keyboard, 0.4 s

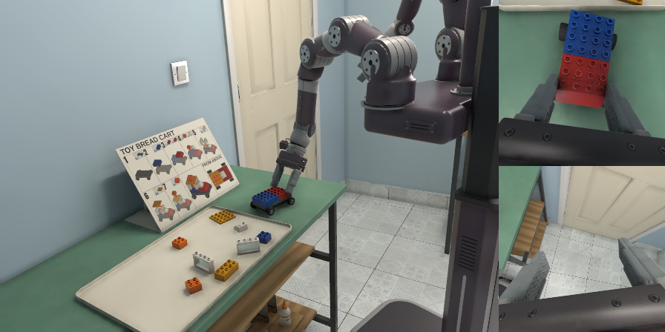R 423 228 1564, -54 73 42, 26 -34 91, 94. L 65 554 1249, -44 82 -37, -66 -1 75, 62. Base. Camera 611, -3 35 94, 100 9 0

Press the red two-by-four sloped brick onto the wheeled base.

R> a2 f1 w1 L> d1 r10 w2 z14
